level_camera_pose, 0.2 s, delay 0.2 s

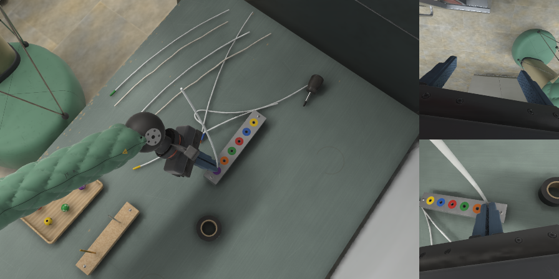R 26 1070 248, 72 67 -20, -26 0 -96, 2. L -223 814 1036, 0 100 0, -71 0 -71, 110. Camera 1135, 2 96 28, 100 -2 0
R507768312572567480474500404002 L444704509500600500429500429110

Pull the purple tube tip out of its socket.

R507766312572567480474500404000
